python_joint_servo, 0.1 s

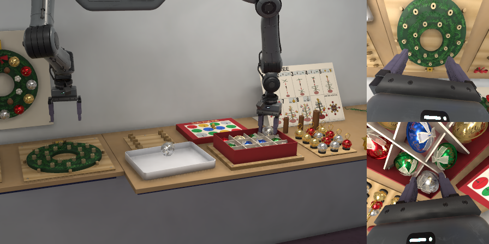R joints -8 70 -58 66 -21 2 113, 127 -619 75, 0 0 -100, 57 82 0, 53. L joints -52 3 -10 123 17 -70 -7, 119 220 179, 0 0 -100, 0 100 0, 94. Torso joints 706. Base. Camera -1883 118 818, 93 -17 -32, -18 -98 0
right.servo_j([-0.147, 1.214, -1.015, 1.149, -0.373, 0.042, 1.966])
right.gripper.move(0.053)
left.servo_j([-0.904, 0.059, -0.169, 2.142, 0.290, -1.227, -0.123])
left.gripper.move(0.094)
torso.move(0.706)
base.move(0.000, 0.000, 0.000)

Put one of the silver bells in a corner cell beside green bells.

right.servo_j([-0.148, 1.214, -1.015, 1.152, -0.372, 0.036, 1.968])
right.gripper.move(0.068)
left.servo_j([-0.905, 0.058, -0.168, 2.142, 0.289, -1.227, -0.123])
